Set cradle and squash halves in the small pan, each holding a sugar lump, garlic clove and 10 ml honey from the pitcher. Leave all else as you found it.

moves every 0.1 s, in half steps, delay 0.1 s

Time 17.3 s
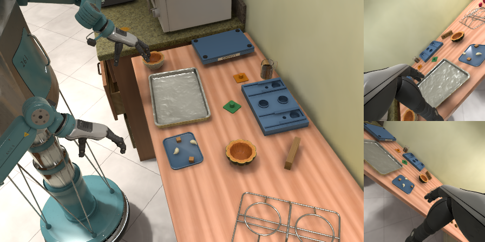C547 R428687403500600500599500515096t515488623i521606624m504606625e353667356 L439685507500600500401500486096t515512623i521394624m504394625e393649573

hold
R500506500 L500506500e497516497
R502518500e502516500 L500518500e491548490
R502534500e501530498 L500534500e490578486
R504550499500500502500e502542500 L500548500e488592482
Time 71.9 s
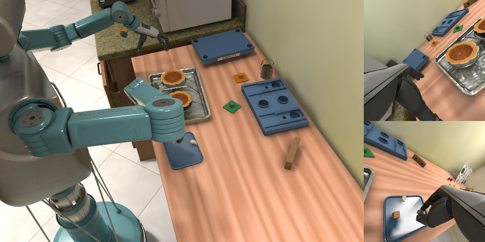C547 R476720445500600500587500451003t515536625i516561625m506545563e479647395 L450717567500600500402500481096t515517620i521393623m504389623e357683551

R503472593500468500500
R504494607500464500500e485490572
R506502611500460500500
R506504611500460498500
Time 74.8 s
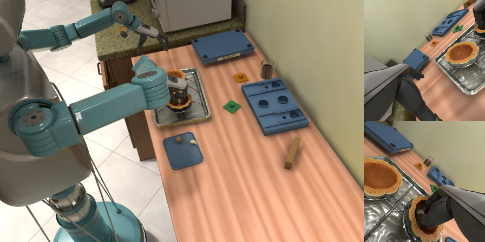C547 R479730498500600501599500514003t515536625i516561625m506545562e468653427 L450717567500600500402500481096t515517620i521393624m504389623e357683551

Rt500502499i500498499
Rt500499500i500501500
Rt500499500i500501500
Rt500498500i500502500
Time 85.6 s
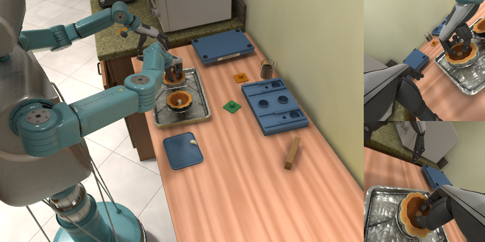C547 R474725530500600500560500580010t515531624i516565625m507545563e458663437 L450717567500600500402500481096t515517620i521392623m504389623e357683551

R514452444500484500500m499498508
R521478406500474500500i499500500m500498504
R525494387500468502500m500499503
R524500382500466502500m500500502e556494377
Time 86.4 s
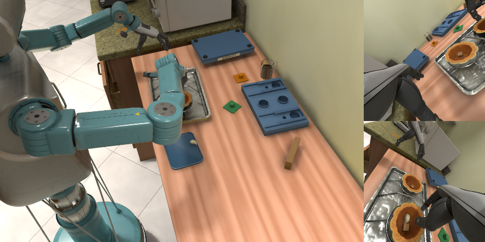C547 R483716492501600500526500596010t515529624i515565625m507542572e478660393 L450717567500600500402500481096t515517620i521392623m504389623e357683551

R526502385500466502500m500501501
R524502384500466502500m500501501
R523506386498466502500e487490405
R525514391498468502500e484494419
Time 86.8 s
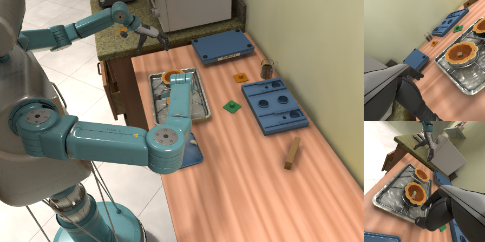C547 R488716468500600500503500600010t515529624i515565625m507543574e477658372 L450717567500600500402500481096t515517620i521392623m504389623e357683551

R521536408500474502500e482508437
R516558432500480502500e484520460
R510560461500488500500
R505548485
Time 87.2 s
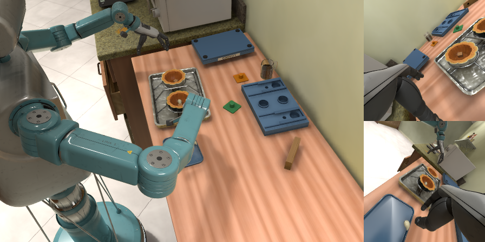C547 R491724451500600500485500599011t515529624i515565625m507544574e474661362 L450717567500600500402500481096t515517620i521392623m504389623e357683551

R501528496
hold
hold
hold
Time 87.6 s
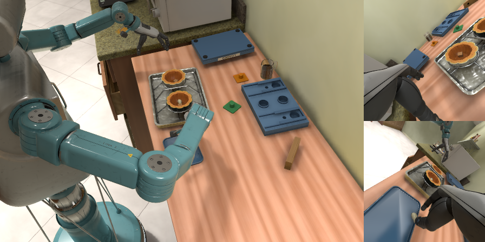C547 R492729450500600500484500599011t515529624i515565625m507544574e474663362 L450717567500600500402500481096t515517620i521392623m504389623e357683551

R500516500498502500500t500497500i500503500
R502534500500504500500
R502540500500504500500
R500534500500504500500
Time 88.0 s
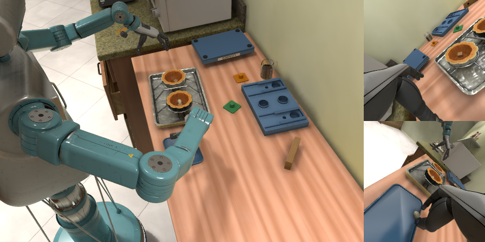C547 R492735450500600500486500599015t515526624i515567625m507544574e473665363 L450717567500600500402500481096t515517620i521392623m504389623e357683551

R498520500
R500508500
hold
hold
Rt500506500i500496500
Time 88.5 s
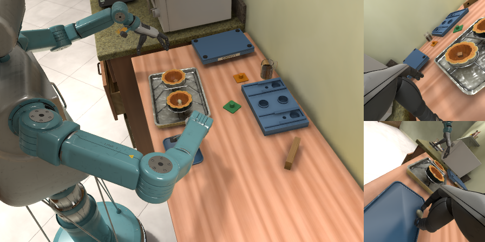C547 R492737450500600500487500599014t515526624i515567625m507544574e473666364 L450717567500600500402500481096t515517620i521391623m504389623e357683551

hold
hold
Rt500504500i500495500
Rt500504500
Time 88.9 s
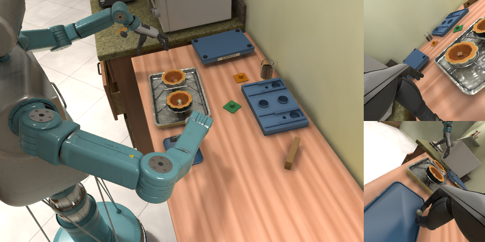C547 R492737451500600500487500599007t515532624i515564625m507544574e473666364 L450717567500600500402500481096t515517620i521391623m504389623e357683551

Rt500504500i500495500
Rt500504500i501494500
Rt500500499i500497500 Li501497498
Rt500504498i501495498
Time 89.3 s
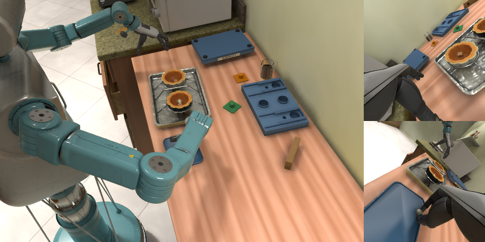C547 R492736451500600500487500599004t515534625i515561626m507544574e473666364 L450717567500600500402500481096t515517620i521391623m504389623e357683551

Rt501508498i502491497m500500497 Li500498498
Rt501511497i502490496
Rm500500497 Li500497498
Rm500500497
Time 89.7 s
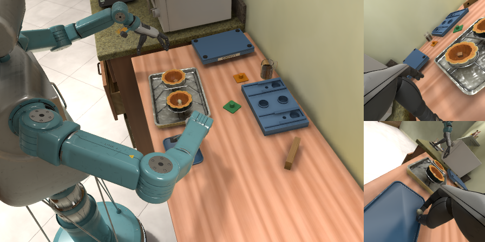C547 R492737450500600500488500599002t515535624i516560625m507544571e473666364 L450717567500600500402500481096t515517620i521393624m504389623e357683551

Rm500500497
Rm500500497
hold
Rm500500497
R500500498
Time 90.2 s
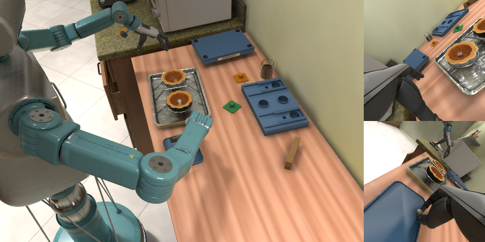C547 R492737450500600500488500599002t515535624i516560625m507544567e473666364 L450717567500600500402500481096t515517620i521393624m504389623e357683551

R500486498
R500470500m500500497
R500446502t501507498i500495499
R497432505t501504499i500498500m500501499
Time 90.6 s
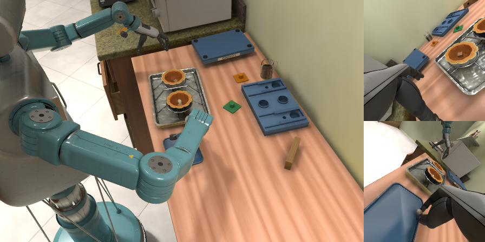C547 R492731450500600500488500599002t515535624i516560625m507544564e474664362 L450717567500600500402500481096t515517620i521393624m504389623e357683551

R496426520500504500500m500500501e509466504
R492434539500510500500i500496499m500500502
R484454566500518500500i501495499
R476476587500524502500
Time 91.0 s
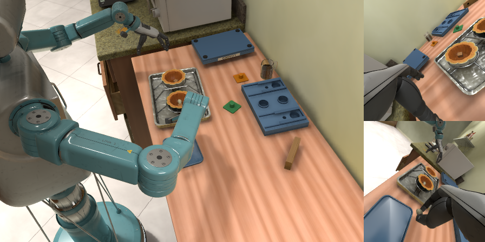C547 R490718458500600500494500600003t516535624i515561626m507544565e476658366 L450717567500600500402500481096t515517620i521393624m504389623e357683551

R473492599500526502500
R473498603500528500500m500500501
R472502605500528498500t500506498i500494498
R472504605502528500500t501507498i501493498e502504598
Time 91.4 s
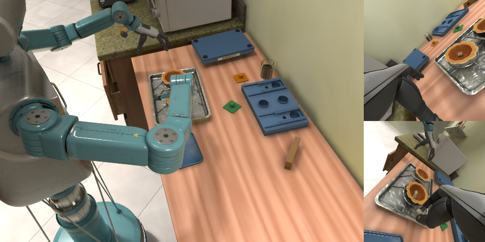C547 R484717479500600499514501599002t516535624i516560626m507544566e479659384 L450717567500600500402500481096t515517620i521393624m504389623e357683551

R472504605502528500500t501508498i501492498m500500499
R473502603500528500500t501509497i501492497m500501498
R473502603500528498500t501510497i501491497m500500497
R472502605502528498500i501490497m500500498
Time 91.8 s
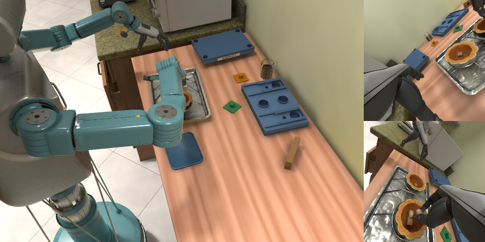C547 R479718500500600499533501594002t516535624i516559625m507545564e476661406 L450717567500600500402500481096t515517620i521393624m504389623e357683551

R472502605502528500500t501510497
R473502603500528500500e449500610
R474504597500528498500e442498604
R475504589500526498500e433500594
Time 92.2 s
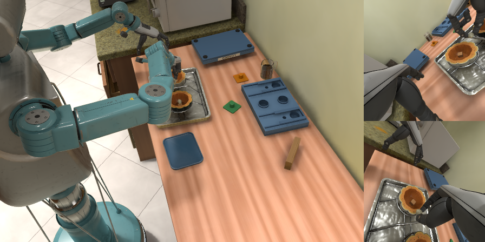C547 R473718522499600499551501586002t516535624i516559625m507544563e466661428 L450717567500600500402500481096t515517620i521393624m504389623e357683551

R482504568500518500500e442500574
R488500547502512500500
R496500522t501509497i501493497
Rt501506499i501496499
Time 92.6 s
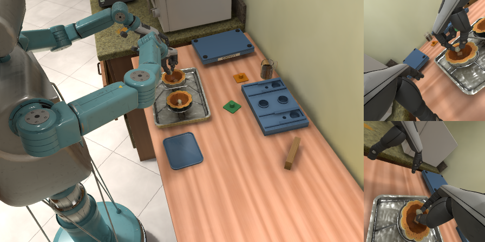C547 R470718532499600500559501580002t516535624i516559625m507544563e457661440 L450717567500600500402500481096t515517620i521393624m504389623e357684551

R502502500500500498500t500505499i500497499m499500501
Rt500504499m499500502
Rm500500503
R502508500
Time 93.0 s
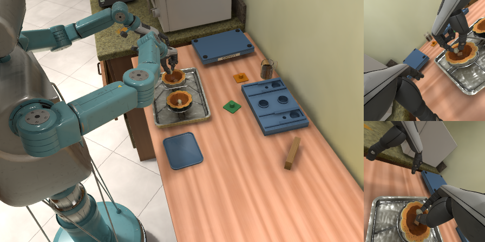C547 R470719533500600500559500580002t516535624i515560626m506544565e456661440 L450717567500600500402500481096t515517620i521393624m504389623e357684551

R506522501500502500500
R506538501
R502546500
R500544502
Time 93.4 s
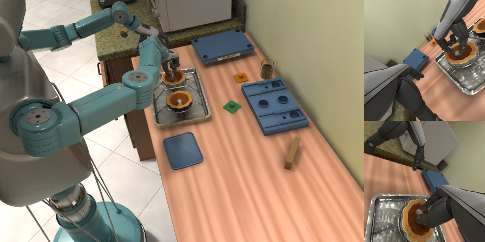C547 R471725533500600500560500580002t516535624i515560626m507544566e454665441 L450717567500600500402500481096t515517620i521393624m504389623e357684551

R500534500
R500520500
R500510500
R500502500
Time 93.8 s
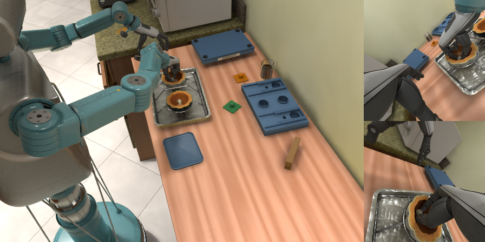C547 R471730533500600500560500580002t516535624i515560626m507544566e453668441 L450717567500600500402500481096t515517620i521393624m504389623e357684551

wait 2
Rt500503499i500497499
Rt500501500i500499500
Rt500499500i500501500
Rt500499500i500501500
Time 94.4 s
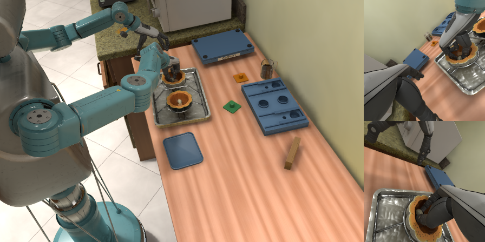C547 R471730533500600500560500580004t516534625i515561626m507544566e453668441 L450717567500600500402500481096t515517620i521393624m504389623e357684551

Rt500498500i500502500
Rt500497500i499503500
Rt500496500i499504500
Ri500502500m500499503
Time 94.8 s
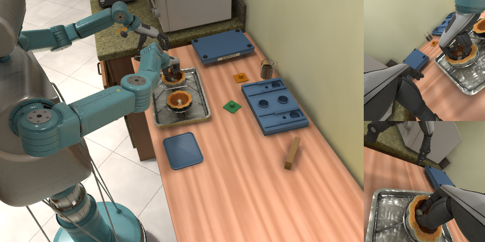C547 R471730533500600500560500580008t515531625i515564626m507545566e453668441 L450717567500600500402500481096t515517620i521393623m504389623e357684551

Rm500499505
hold
hold
Rm499500501
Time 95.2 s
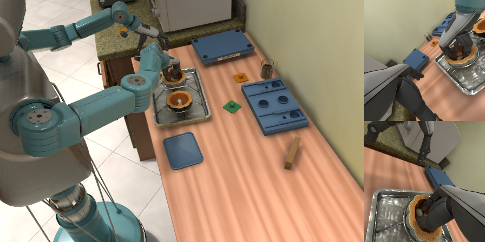C547 R471730533500600500560500580009t515530624i515564626m506543571e453668441 L450717567500600500402500481096t515517620i521392623m504389623e357684551

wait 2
R500488500m500500501
R500472500i499501500
R500454500
R500446500m500500501
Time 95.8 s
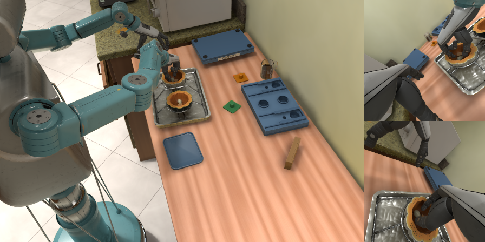C547 R471725533500600500560500580010t515530625i515565626m506543572e454665441 L450717567500600500402500481096t515517620i521392623m504389623e357684551

R500450500m500500502
R500462500i500499500e508474500
R500478500
hold
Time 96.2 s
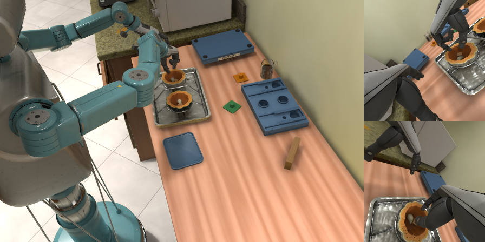C547 R471717533500600500560500580009t515530625i515565626m506543574e456660440 L450717567500600500402500481096t515517620i521392623m504389623e357683551

hold
hold
B500501498
B501503492
B503506484
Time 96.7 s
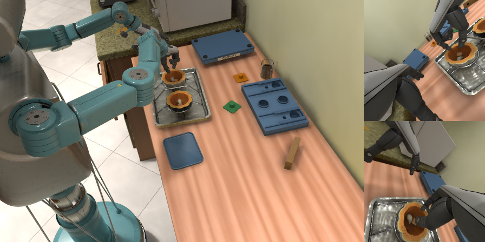C547 R472717532500600500561500579009t515530625i515564626m506543574e456660440 L451717566500600500402500482096t515517620i521392623m504389623e358683552

B505510475
Li500497498 B506513467
B507515459
B508518452
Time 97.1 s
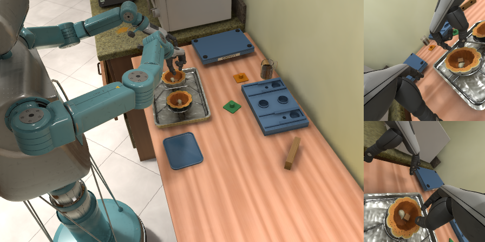C547 R480717527500600500568500573009t515530625i515564626m506543574e456660436 L463717563500600500400500492096t515517620i521393624m504389623e369683557

B510520445
B511522439
B513524434
B514526429
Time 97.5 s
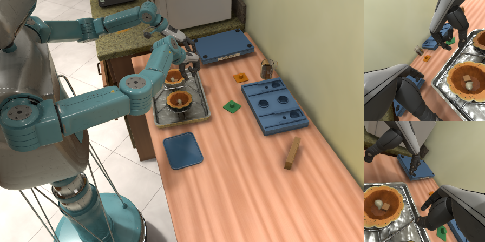C547 R495717514500600500580500560009t515530625i515564626m506543574e455660429 L485717553500600500400500510096t515517620i521393624m504389623e391683564

B514528425
B514529421
B515529419
B516530418
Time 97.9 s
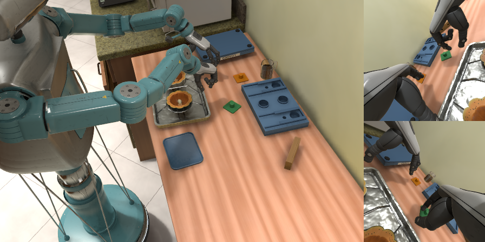C547 R510717494500600500592500539009t515530625i515564626m506543574e451660421 L509717534500600500406500533096t515517620i521393624m504389623e421683567

B516530418
B516530418
B516529419
B515528421
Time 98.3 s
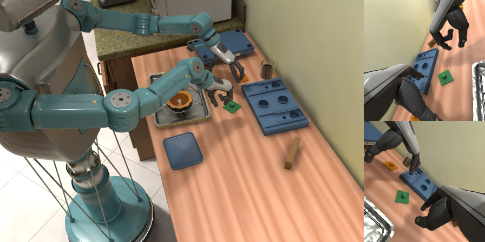C547 R521717467500600500599500512009t515530625i515564626m506543574e445660414 L532717505500600500418500558096t515517620i521393624m504389623e452683562

B514527425
B513526429
B512525433
B511523438
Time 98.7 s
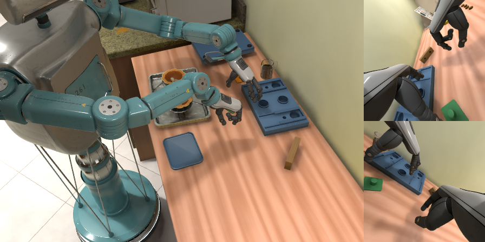C547 R524717447500600500600500493009t515530625i515564626m506543574e439660409 L542717483500600500431500572096t515517620i521393624m504389623e478683552

B510520445
B509518452
B508515459
B506513466
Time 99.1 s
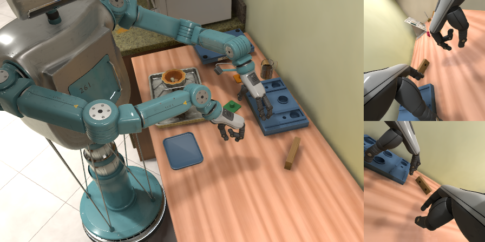C547 R524717431500600500598500478009t515530625i515564626m506543574e434660406 L547717464500600500442500582096t515517620i521393624m504389623e494683542

B504510474
B503506483
B502503491
hold
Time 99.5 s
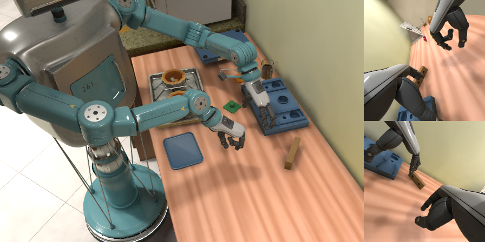C547 R524717425500600500596500473009t515530625i515564626m506543574e432660405 L548717456500600500447500585096t515517620i521393624m504389623e500683537

hold
hold
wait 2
E502500
E517498
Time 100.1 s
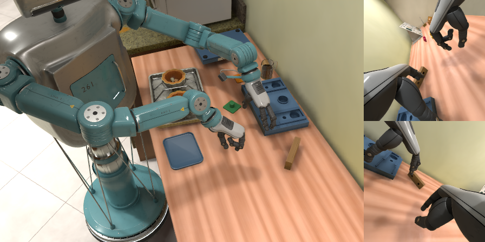C547 R524717425500600500596500473009t515530625i515564626m506543574e432660405 L548717456500600500447500585096t515517620i521393624m504389623e500683538

E544495
E577492
E608489
E632487
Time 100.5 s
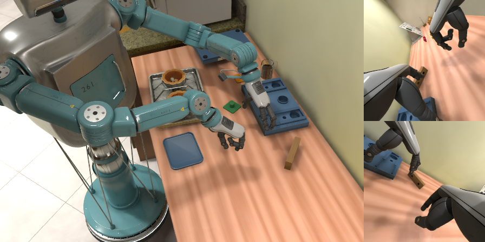C547 R524717425500600500596500473009t515530625i515564626m506543574e432660405 L548717456500600500447500585096t515517620i521393624m504389623e500683538

E647485
E651484
E644485
E627487
